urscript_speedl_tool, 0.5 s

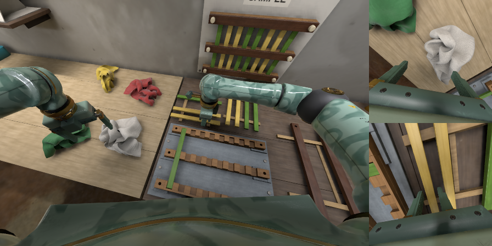R 95 497 336, 0 100 0, 22 0 97, 35. L -333 392 213, 0 100 0, 91 0 42, 110. Base. Camera 519, 0 84 54, 100 0 0

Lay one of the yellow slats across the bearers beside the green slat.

speedl(in_tool([0.000, -0.001, -0.009, 0.00, 0.00, 0.00]), a=5) # right
rq_move(255) # right
speedl(in_tool([0.000, 0.000, 0.000, 0.00, 0.00, 0.00]), a=5) # left
rq_move(0) # left
set_base([0.000, 0.000, 0.000])
